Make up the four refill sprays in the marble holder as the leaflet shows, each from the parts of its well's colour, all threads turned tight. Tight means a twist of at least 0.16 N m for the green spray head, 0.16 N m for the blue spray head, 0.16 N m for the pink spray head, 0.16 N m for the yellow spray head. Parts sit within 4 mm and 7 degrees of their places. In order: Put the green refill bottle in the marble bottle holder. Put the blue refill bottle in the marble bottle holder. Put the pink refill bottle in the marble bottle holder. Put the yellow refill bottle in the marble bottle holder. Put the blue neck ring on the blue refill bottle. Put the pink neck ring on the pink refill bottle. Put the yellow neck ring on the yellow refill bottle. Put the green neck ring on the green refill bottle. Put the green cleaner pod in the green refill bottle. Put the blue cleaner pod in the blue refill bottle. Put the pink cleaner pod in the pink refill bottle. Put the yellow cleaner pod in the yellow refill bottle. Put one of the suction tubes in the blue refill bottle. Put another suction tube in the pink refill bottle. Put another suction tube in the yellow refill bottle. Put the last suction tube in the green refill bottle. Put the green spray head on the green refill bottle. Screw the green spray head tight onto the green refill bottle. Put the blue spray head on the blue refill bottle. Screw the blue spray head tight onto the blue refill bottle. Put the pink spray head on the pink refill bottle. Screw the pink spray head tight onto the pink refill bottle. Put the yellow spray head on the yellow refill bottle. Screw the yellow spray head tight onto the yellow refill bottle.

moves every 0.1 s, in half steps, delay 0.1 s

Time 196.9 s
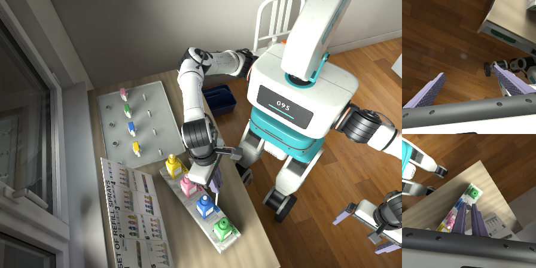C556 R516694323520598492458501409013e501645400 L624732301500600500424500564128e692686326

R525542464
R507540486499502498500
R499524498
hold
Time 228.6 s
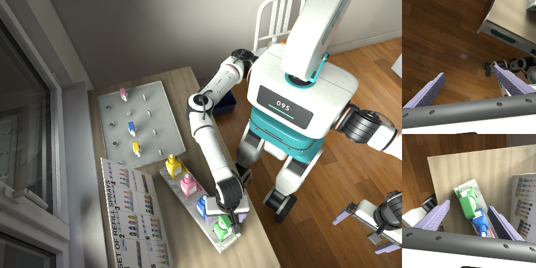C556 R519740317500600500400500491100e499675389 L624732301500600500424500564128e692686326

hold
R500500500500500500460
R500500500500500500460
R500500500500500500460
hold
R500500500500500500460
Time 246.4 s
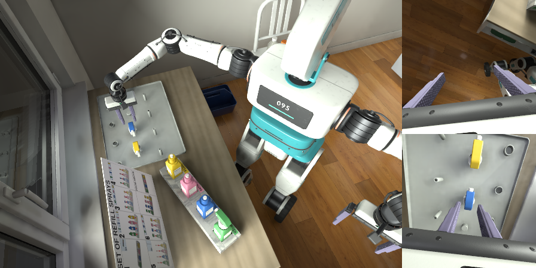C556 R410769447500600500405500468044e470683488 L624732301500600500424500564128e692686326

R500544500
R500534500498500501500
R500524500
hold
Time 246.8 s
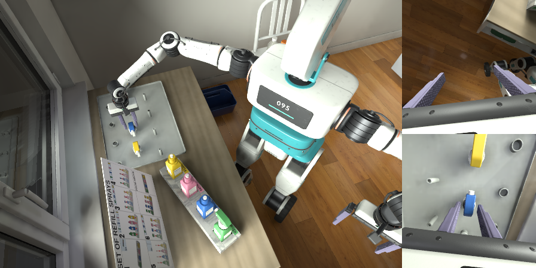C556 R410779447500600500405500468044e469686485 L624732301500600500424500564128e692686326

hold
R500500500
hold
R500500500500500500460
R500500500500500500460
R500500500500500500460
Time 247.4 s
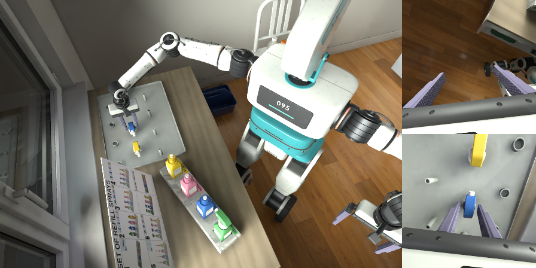C556 R410780447500600500405500468044e469686485 L624732301500600500424500564128e692686326

hold
R500500500500500500475
hold
R500496500
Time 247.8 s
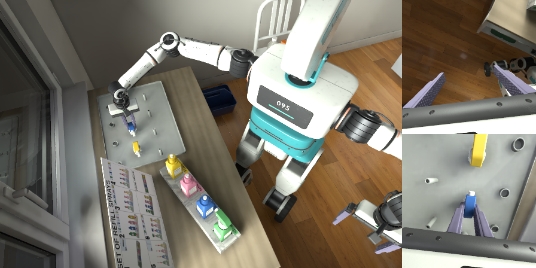C556 R410780447500600500405500468023e469686485 L624732301500600500424500564128e692686326

R500472500
R500444500
R500418500e508480516
R502400499
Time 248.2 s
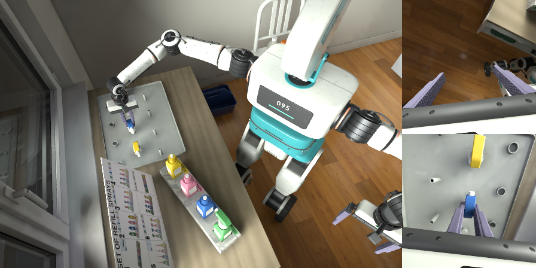C556 R410772447499600500405499468023e470685488 L624732301500600500423500564128e692686326

R502392496502498499500
R509396492502492499500
R522402477502476499500
R538414458502458499500
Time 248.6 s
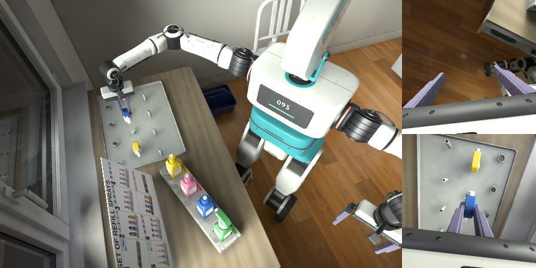C556 R412749445499600500407499463023e472681491 L624732301500600500424500564128e692686326

R551438439502442499500
R564460426500430497500
R569474420499424498500e495480481
R569480420499422498500e493480479
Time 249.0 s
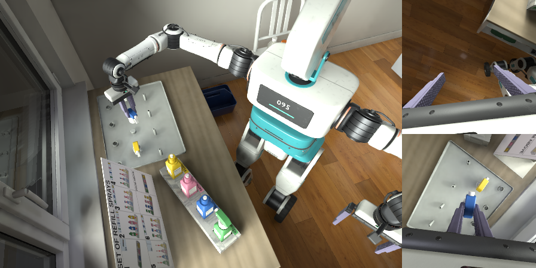C556 R424736431500600500434500425023e471678489 L624732301500600500424500564128e692686326

R571482420499422498500
R573486419500420497500
R570484419500420500500
R570482419500422500500
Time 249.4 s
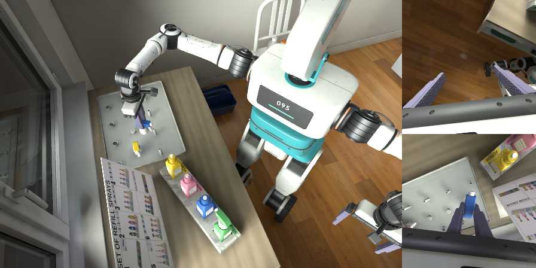C556 R441732411499600501497501400023e468673480 L624732301500600500424500564128e692686326

R571484420499422498500e489472446
R569484420499422498500
R569482420499422498500
R571484420499422498500
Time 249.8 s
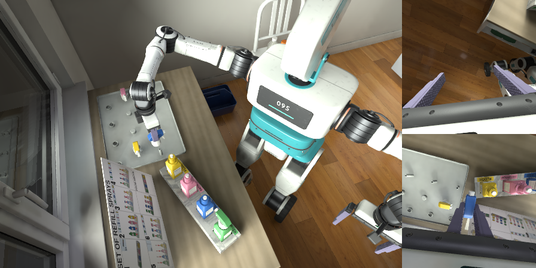C556 R456728393500600501554501416023e466667467 L624732301500600500424500564128e692687326

R570484419499422498500
R570482419499422498500
R569482420499422498500e507476421
R570484421499422498500
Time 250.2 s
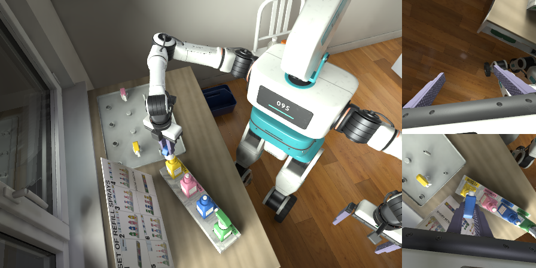C556 R470725377500600501589500455023e465664454 L624732301500600500424500564128e692687326

R569484420498422501500
R570484419500422500500
R570482419499422498500
R570486421499422498500
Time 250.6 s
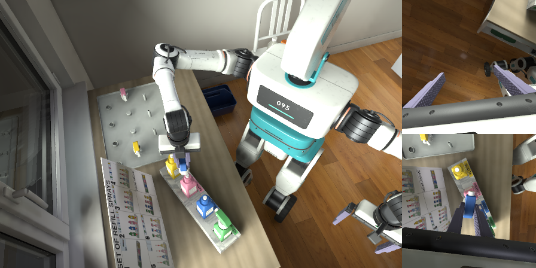C556 R485721359500600501599500513023e469660434 L624732301500600500424500564128e692686326

R563508429497428500500
R551530439498440501500
R530542465500464500500
R511542485499486498500e503514487
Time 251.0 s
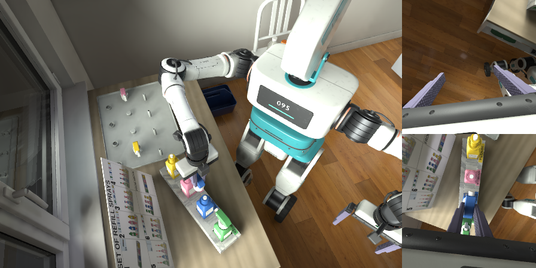C556 R498726344499600501580500560023e477663415 L624732301500600500424500564128e692686326

R502526499
R500508500
hold
hold
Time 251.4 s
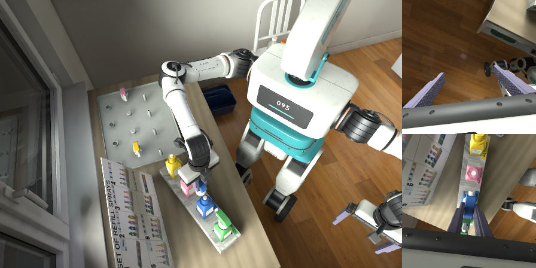C556 R499729344500600500579500562023e476664415 L624732301500600500424500564128e692686326

R506500492
R514502483
R521504478500500503500
R517504480
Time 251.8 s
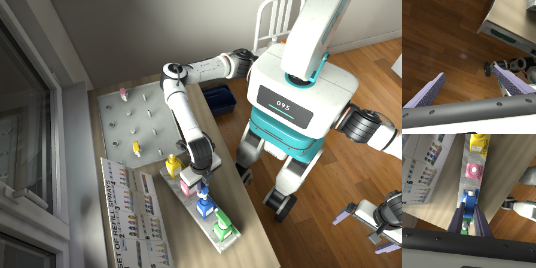C556 R501729341500600501579500561023e478664413 L624732301500600500423500564128e692686326

R510512490
R502522496
R499528498
R500524500
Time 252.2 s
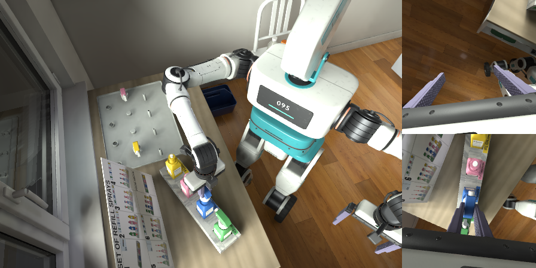C556 R503733339499600500579500561023e479665410 L624732301500600500424500564128e692686326

R501514502
hold
hold
hold
R500506500
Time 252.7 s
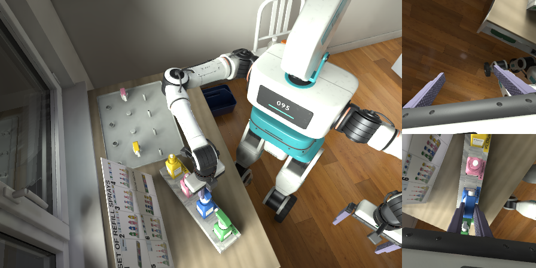C556 R503736339499600500579501561023e479667410 L624732301500600500424500564128e692686326

R500514500
hold
hold
hold
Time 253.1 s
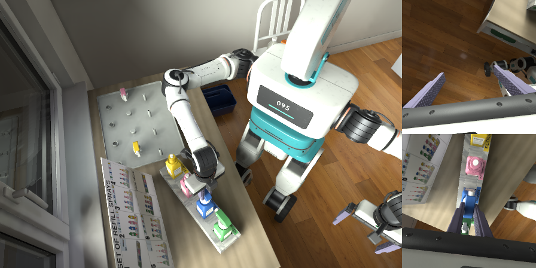C556 R503737339499600500579501561023e479668410 L624732301500600500424500564128e692686326

hold
R499500498
R499504498
R500510500
R501510502500524500500
R500506500500566500500
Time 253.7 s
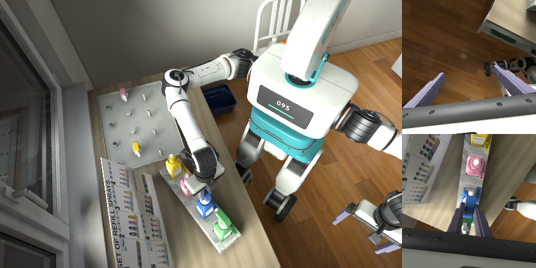C556 R503738339499600500579500561023e479668410 L624732301500600500424500564128e692686326

R500504500500594500500
R500504500500604500500
R500504500500606500500e504488499
R500504500500606500500
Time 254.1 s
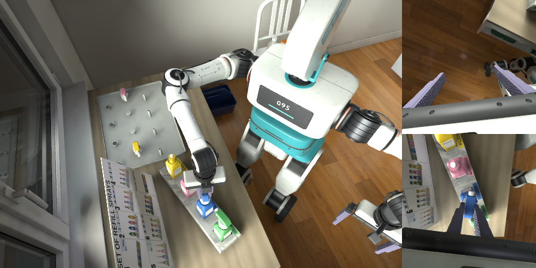C556 R503739339500600501600500504023e479667410 L624732301500600500424500564128e692686326

R502504499500606500500
R502504499500606500500
R500504500500604500500e504484502
R500502500500604500500
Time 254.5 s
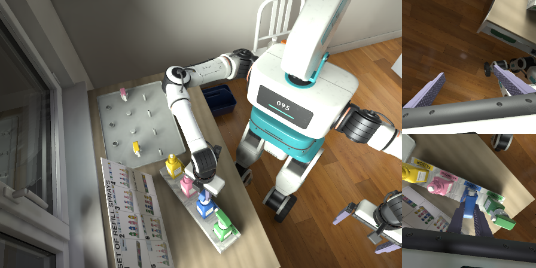C556 R503739339500600501572501431023e480664410 L624732301500600500424500564128e692686326

R500502500500606500500
R500502500500606500500
R500502500500604500500
R500502500500604500500
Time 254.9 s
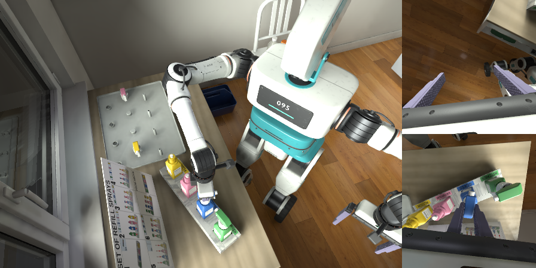C556 R503739339500600500501500400023e481661410 L624732301500600500424500564128e692686326

R500502500500604500500e508480501
R500500500500604500500
R500500500500580500500
R500500500500538500500
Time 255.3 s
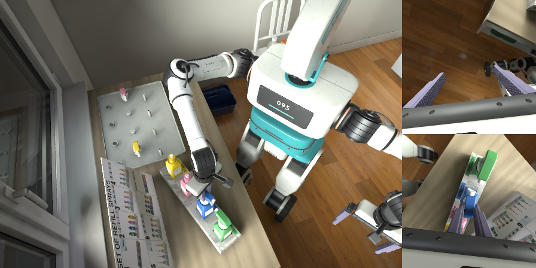C556 R503739339500600500429500429023e482657410 L624732301500600500424500564128e692686326

hold
hold
R499500498500500500540
R499500498500500500540
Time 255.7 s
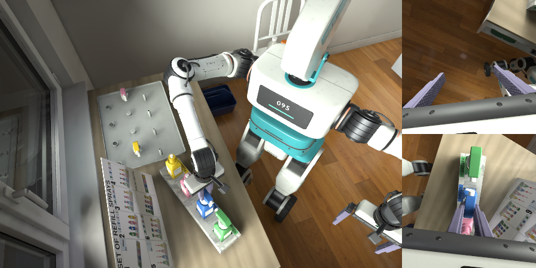C556 R503739339500600500418500442023e483656410 L624732301500600500424500564128e692686326

R500500500500500500540
R500500500500500500540
R500500500498500501540
R500500500498500501540
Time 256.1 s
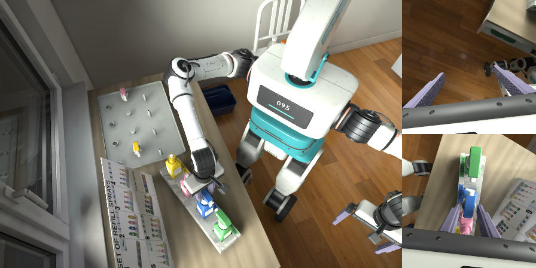C556 R503739339500600500418500442052e483656410 L624732301500600500424500564128e692686326

R500500500500500500537
hold
hold
hold
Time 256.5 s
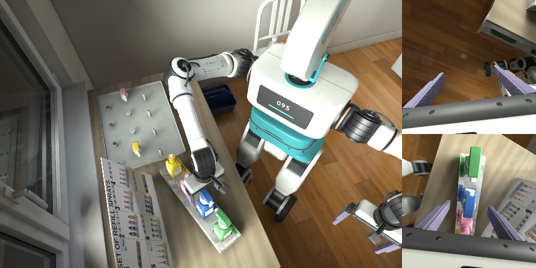C556 R503739339500600500418500442100e483656410 L624732301500600500424500564128e692686326

R500500500500492500500
R500500500500454500500
R500500500500412500500
R500502500500394500500
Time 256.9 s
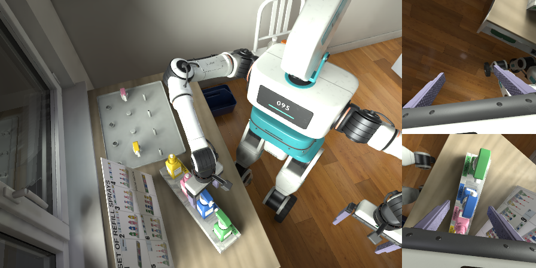C556 R503739339500600500443500418100e482658410 L624732301500600500424500564128e692686326

R500500500500392500500
R500500500500392500500
R500500500500390500500
R500500500500390500500
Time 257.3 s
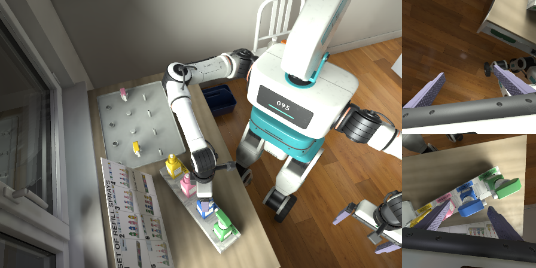C556 R503739339501600500512500401100e481661410 L624732301500600500424500564128e692686326

R500500500500392500500e497508500
R500502500500392500500
R500500500500390500500
R500500500500390500500
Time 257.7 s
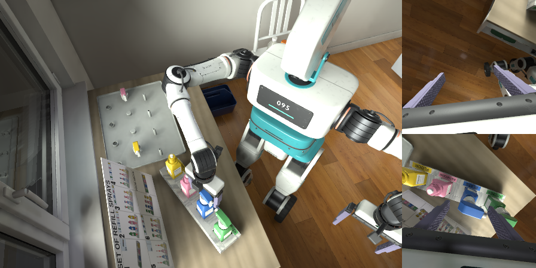C556 R503739339500600501582500442100e480664410 L624732301500600500424500564128e692686326

R500500500500392500500
R500500500500392500500
R500500500500390500500
R500500500500390500500
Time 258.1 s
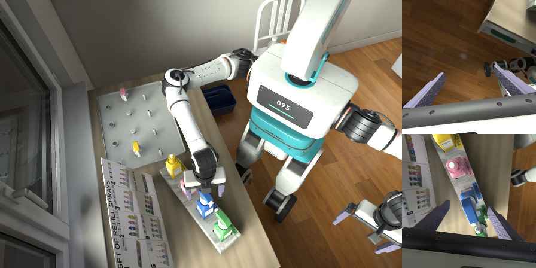C556 R503739339499600501598500522100e479667410 L624732301500600500424500564128e692686326

R500500500499392498500e497506503
R500502500500392500500
R500500500500390500500
R500500500502390499500
